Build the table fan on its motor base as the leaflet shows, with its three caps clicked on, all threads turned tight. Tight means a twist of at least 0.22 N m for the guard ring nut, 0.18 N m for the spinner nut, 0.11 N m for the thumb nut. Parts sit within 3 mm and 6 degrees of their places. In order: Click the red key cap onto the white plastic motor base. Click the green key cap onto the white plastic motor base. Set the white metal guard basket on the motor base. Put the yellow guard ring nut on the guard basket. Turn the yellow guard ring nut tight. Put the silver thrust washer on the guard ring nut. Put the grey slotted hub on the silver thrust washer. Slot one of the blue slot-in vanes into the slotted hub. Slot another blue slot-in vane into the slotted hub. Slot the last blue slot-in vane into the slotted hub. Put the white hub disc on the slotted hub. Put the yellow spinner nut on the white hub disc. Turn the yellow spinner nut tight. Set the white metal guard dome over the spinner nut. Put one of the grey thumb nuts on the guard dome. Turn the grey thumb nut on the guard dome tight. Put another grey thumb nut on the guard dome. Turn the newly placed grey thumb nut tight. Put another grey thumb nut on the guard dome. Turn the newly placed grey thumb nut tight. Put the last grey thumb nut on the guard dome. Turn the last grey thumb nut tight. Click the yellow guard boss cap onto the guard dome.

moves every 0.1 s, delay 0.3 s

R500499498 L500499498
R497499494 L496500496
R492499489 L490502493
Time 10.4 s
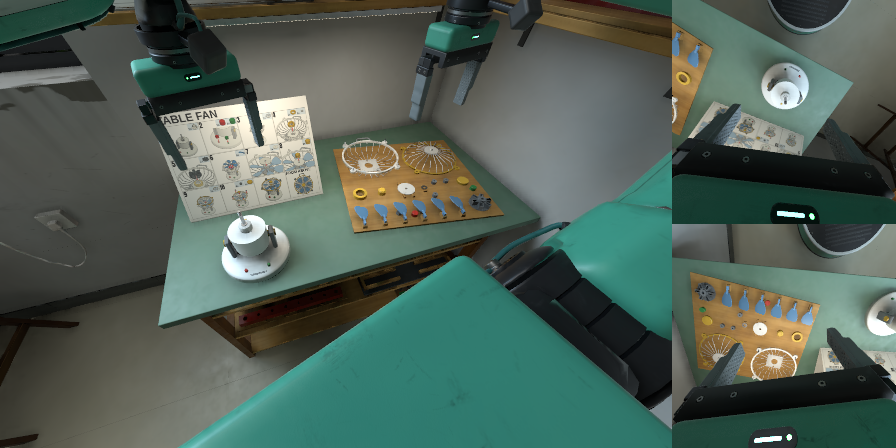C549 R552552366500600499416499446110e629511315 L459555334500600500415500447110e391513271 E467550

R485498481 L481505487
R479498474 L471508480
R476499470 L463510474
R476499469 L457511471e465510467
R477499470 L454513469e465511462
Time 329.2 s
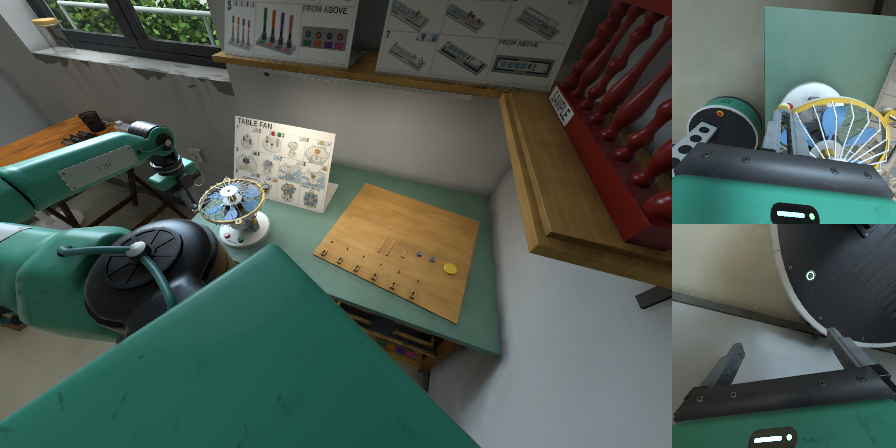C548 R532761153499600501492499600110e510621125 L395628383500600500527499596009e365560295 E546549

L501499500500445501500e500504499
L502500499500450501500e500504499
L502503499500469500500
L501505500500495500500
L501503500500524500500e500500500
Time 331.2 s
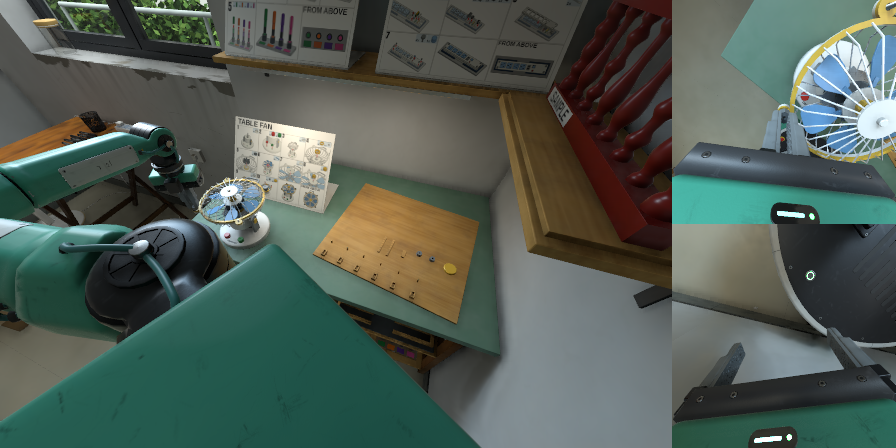C548 R532761154499600501492499600110e510621125 L395629383500600500600500497009e365558297 E546549

L502503500500557499500
L502503500500557500500e500499500
L502503500500556500500e500499500
L502503500499556499500e500500501
L502503500499557500500
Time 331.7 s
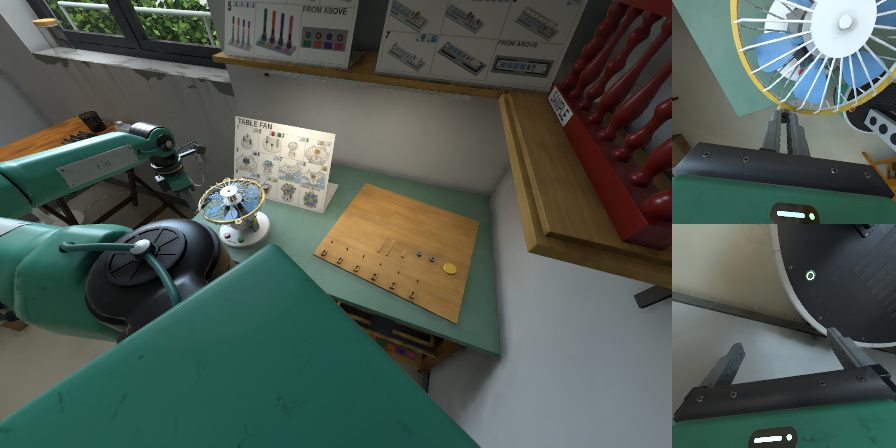C548 R531761154499600501492499600110e510621125 L395629383500600500547500412009e365556297 E546549

L502503500500558500500e500499501
L501503500500557500500
L501503500500557500500e500501501
L501503500499557500500
L501503500499557500500e500499501
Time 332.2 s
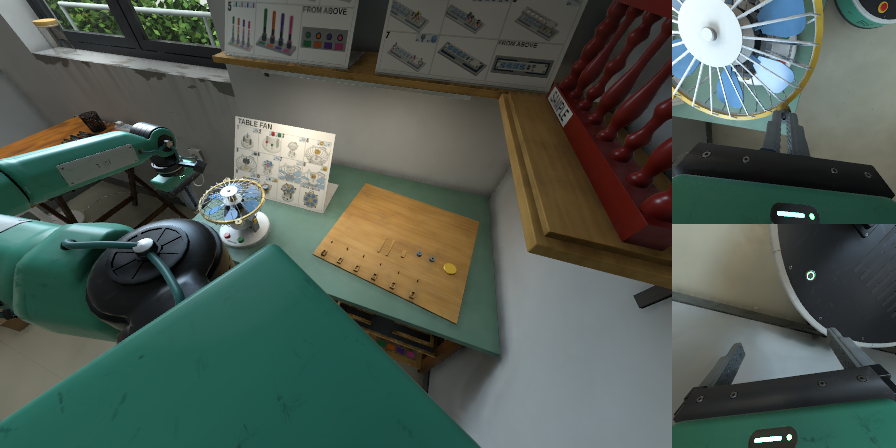C548 R531761154499600501492499600110e510621125 L395629383500600500448500415009e365555297 E546549

L501503500500557500500e500501500
L502503501500552500500
L502503501500531500500
L501503501500511500500
hold
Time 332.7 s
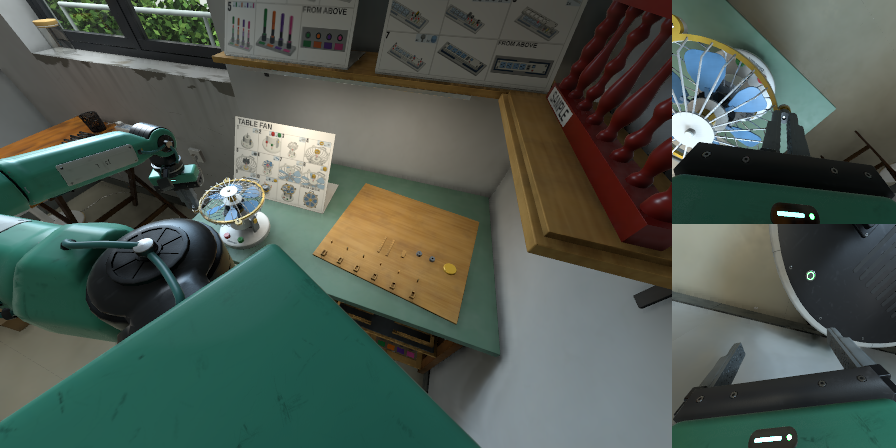C548 R531761153499600501492499600110e510621125 L395629383500600500400500501009e365555297 E546549

hold
L501500500
L501497500500497500500e500503500
L501497500500478500500e500503499
L502497500500457500500e500501500
L502498499500447500500e500500500
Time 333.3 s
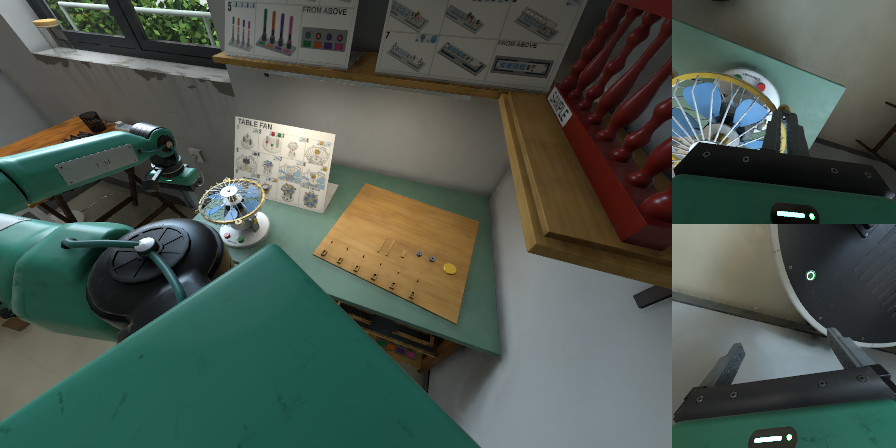C548 R531761153499600501492499600110e510621125 L395629383500600500402500518009e365555297 E546549

L502499500500444500500e500502501
L501500500499444500500
L501500500499444500500e500502501
L501499500500444501500e499504498
L501499500500444501500
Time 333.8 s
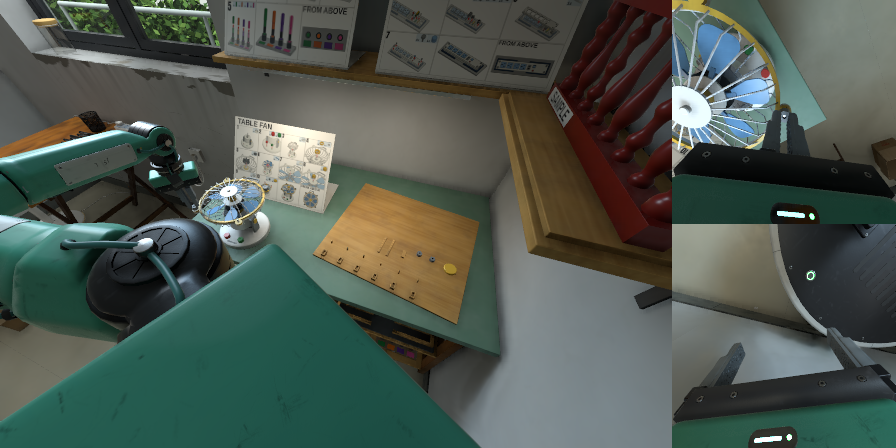C548 R532761153499600501492499600110e510621125 L395629383500600500421500439009e365555297 E546549

L501499500500444500500e499501500
L502499500500445500500e500504499
L501499500500444500500
L501499500500444500500e500501498
L501499500500444501500e500505499
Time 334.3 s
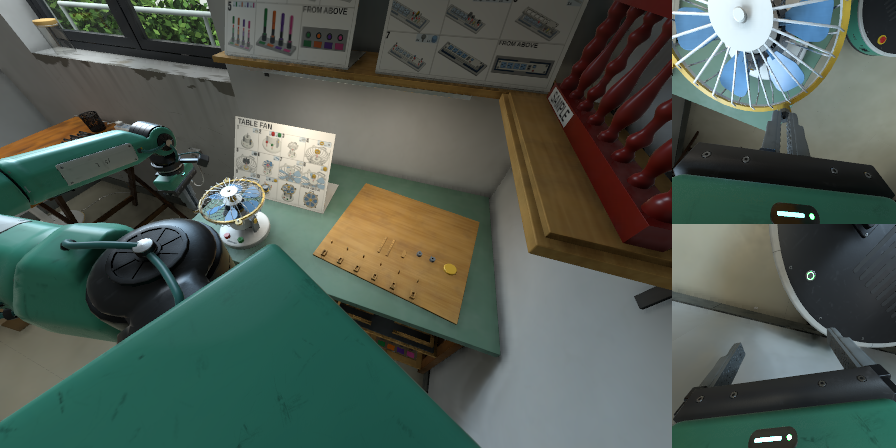C548 R532761153499600501492499600110e510621125 L395628383501600499513499401009e365556297 E546549

L502499500500445501500
L501499500500445500500e500501500
L501499499500444500500e500503499
L501499499500444500500
L501499500500445501500e500501500
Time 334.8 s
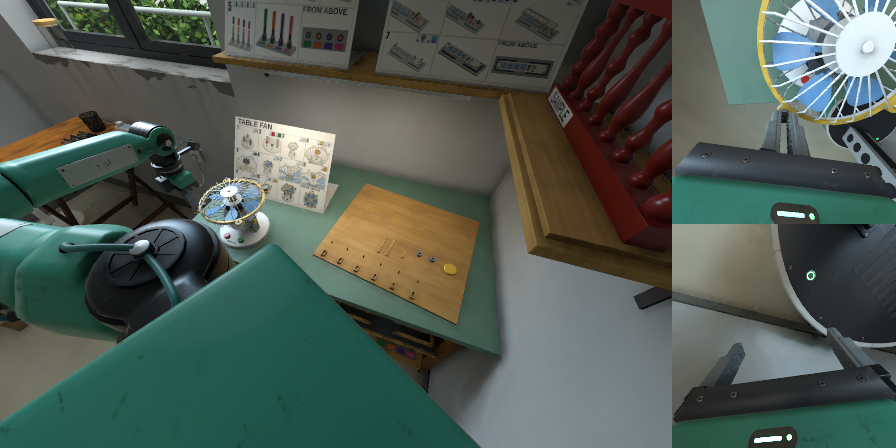C548 R532761153499600501492499600110e510621125 L395629383501600500592499461009e365557296 E546549

L501500500500444501500e500505499
L502500500500445500500
L501499500500444500500e500502500
L501499500499444500500
L502499500500444500500e500505499
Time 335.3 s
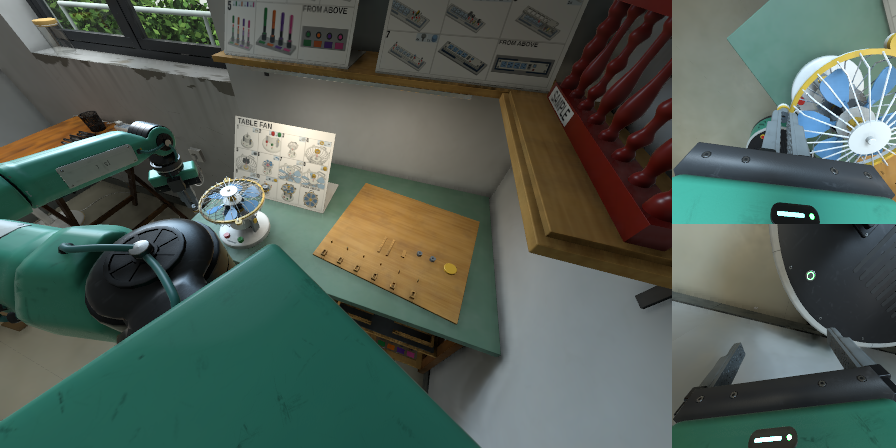C548 R532761153499600501492499600110e510621125 L395629383500600500580500560009e365558296 E546549

L502499500500444500500
L501499500500444500500e500505499
L501499500499444500500
L501499500499445500500e500504500
L501500500500448501500
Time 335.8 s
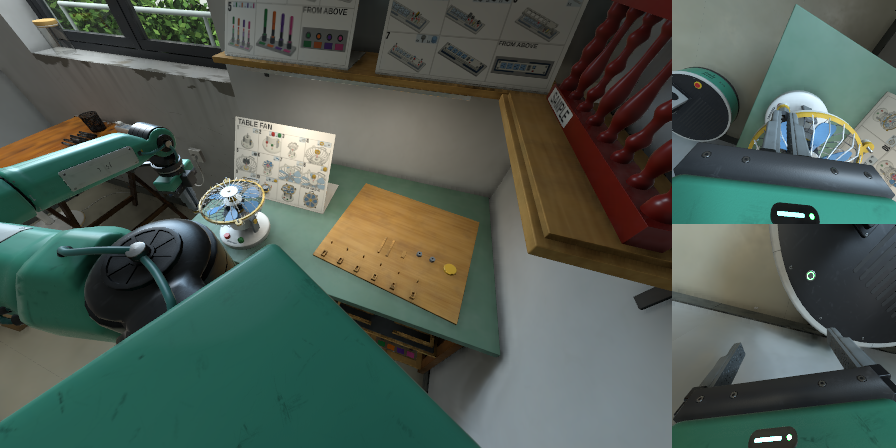C548 R532761153499600501492499600110e510621125 L395629383500600500487500599009e365560295 E546549

L501503499500467501500
L501505499500492500500e500502500
L501503500500522500500e500502500
L501503500500545500500e500500500
L501503500500554500500
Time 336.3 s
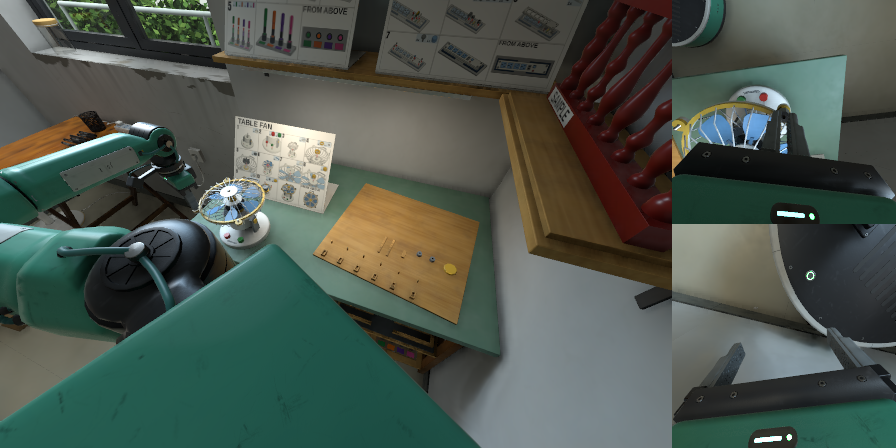C548 R532761153499600501492499600110e510621125 L395629383500600500420500560009e365561296 E546549

L501503500500556500500e500498500
L501503500500557500500
L501503500500557500500e500497501
L501503500500557501500e500498501
L501503500500557500500e500500500
